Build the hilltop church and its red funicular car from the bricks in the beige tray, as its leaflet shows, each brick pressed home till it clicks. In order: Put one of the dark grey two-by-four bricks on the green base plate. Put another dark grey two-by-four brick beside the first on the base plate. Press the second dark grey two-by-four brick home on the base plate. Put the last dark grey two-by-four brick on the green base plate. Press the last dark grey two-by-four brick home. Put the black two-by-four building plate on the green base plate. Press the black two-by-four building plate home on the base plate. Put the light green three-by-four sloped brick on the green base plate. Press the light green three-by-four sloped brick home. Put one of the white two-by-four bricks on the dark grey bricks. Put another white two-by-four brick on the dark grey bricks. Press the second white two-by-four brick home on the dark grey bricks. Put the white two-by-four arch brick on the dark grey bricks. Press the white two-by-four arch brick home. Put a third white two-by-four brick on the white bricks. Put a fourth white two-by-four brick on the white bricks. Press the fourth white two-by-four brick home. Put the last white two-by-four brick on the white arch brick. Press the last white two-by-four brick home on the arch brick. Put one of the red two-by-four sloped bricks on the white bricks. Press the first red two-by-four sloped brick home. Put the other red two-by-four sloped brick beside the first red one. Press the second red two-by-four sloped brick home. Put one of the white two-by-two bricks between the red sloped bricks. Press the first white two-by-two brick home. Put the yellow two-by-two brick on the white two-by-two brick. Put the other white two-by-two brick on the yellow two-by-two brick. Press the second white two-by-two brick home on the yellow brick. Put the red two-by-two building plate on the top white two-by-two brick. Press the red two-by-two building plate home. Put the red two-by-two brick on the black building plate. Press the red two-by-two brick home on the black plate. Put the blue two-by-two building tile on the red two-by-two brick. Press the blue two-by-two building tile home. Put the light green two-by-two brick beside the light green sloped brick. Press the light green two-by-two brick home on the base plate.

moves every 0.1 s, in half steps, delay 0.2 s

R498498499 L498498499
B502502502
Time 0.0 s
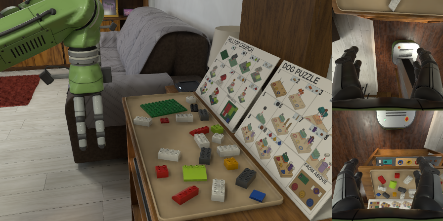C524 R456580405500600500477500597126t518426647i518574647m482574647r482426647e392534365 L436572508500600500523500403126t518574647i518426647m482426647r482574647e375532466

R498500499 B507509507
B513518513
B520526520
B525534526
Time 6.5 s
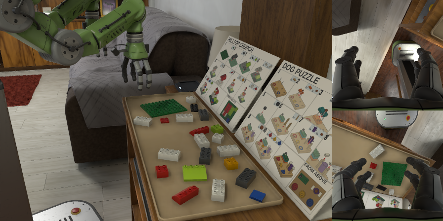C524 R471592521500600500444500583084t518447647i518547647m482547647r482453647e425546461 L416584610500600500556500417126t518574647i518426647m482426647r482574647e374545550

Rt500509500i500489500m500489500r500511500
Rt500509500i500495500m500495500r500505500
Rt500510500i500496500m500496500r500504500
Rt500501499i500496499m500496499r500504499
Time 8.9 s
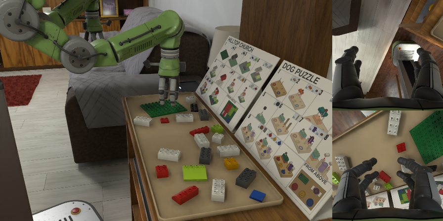C524 R506602495499600501533500595045t518469647i518530647m482530647r482470647e439553465 L416584610500600500556500417126t518574647i518426647m482426647r482574647e374545550

R583522401498582498500
R577520397498582498500
R573516393498582496500
R569514391498582498500
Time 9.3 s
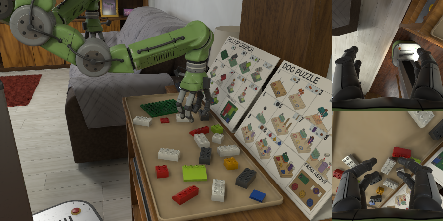C524 R525607474499600501582501557045t518469647i518530647m482530647r482470647e452555462 L416584610500600500556500417126t518574647i518426647m482426647r482574647e374545550

R565514387498582498500
R561512383498582498500
R555510381498582498500
R549510383498578498500
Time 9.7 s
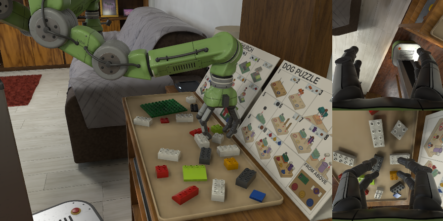C524 R540611449499600501600501499045t518469647i518530647m482530647r482470647e466554454 L416584610500600500556500417126t518574647i518426647m482426647r482574647e374545550

R539508400498566496500
R527504424498550496500
R514502456498530498500
R504502482498512498500
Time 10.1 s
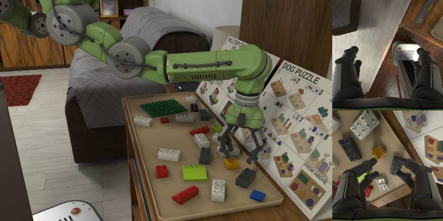C524 R550614426499600501585501447045t518469647i518530647m482530647r482470647e477549445 L416584610500600500556500417126t518574647i518426647m482426647r482574647e374545550

R500502496498504498500
hold
hold
hold
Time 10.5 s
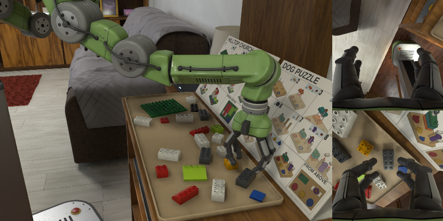C524 R552615422500600500579500439045t518469647i518530647m482530647r482470647e478548443 L416584610500600500556500417126t518574647i518426647m482426647r482574647e374545550

hold
hold
R496496502
hold
hold
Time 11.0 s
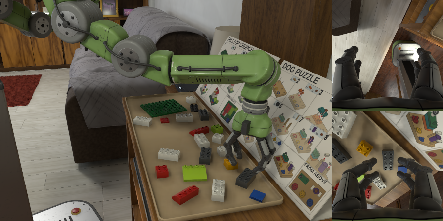C524 R552615422500600500579500439045t518469647i518530647m482530647r482470647e477549444 L416584610500600500556500417126t518574647i518426647m482426647r482574647e374545550

R496498500
hold
R498500500
R500516500
R500534498
R500538498
